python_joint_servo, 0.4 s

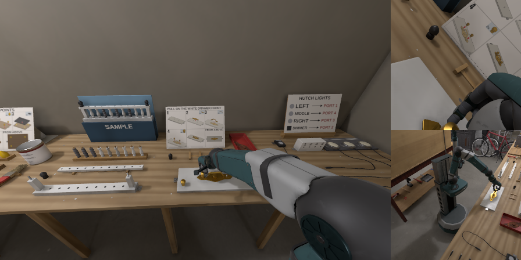R joints -28 7 120 16 0, 496 246 903, 0 0 -100, 89 47 0, 8, tips 5 30 123, 17 63 125, 6 44 70. Torso joints 476. Base. Head 12 31. Camera 29 190 1451, 84 17 -52, 20 -98 0
arm.servo_j([-0.484, 0.122, 2.086, 0.283, -0.001])
arm.gripper.move(0.008)
arm.move_thumb(0.005, 0.030, 0.123)
arm.move_index(0.017, 0.063, 0.125)
arm.move_middle(0.006, 0.044, 0.070)
torso.move(0.476)
base.move(0.000, 0.000, 0.000)
head.move(0.201, 0.543)

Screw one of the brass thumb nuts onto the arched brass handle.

arm.servo_j([-0.480, 0.121, 2.086, 0.286, 0.001])
arm.gripper.move(0.017)
arm.move_thumb(0.017, 0.025, 0.124)
arm.move_index(0.015, 0.070, 0.125)
head.move(0.201, 0.545)
